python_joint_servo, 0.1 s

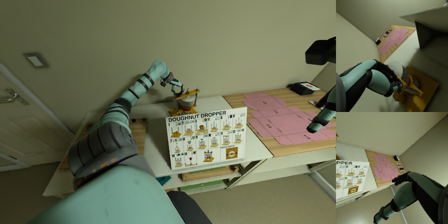R joints 137 46 -92 107 -110 92 -118, 406 10 482, 0 0 -100, 100 0 0, 81, tips 13 -10 103, 18 89 104, 3 90 105. L joints 19 64 11 82 108 -95 -1, 472 510 243, 0 0 -100, -90 43 -1, 16, tips 21 -26 103, 19 -54 104, 2 -56 105. Torso joints 320. Base. Head 52 41. Camera 72 68 655, 42 59 -69, 79 -61 -4
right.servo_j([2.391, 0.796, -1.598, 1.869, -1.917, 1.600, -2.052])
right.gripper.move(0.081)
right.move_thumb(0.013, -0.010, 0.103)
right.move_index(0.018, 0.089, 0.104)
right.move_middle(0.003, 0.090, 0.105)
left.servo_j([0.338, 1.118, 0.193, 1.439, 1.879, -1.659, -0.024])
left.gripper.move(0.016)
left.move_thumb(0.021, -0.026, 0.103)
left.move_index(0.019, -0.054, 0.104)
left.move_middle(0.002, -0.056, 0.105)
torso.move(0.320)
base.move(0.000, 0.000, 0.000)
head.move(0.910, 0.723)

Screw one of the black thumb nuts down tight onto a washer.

right.servo_j([2.391, 0.792, -1.599, 1.865, -1.917, 1.601, -2.053])
left.servo_j([0.351, 1.120, 0.187, 1.420, 1.892, -1.673, -0.040])
left.gripper.move(0.000)
left.move_thumb(0.012, -0.065, 0.079)
left.move_index(0.016, -0.027, 0.091)
left.move_middle(0.004, -0.039, 0.097)
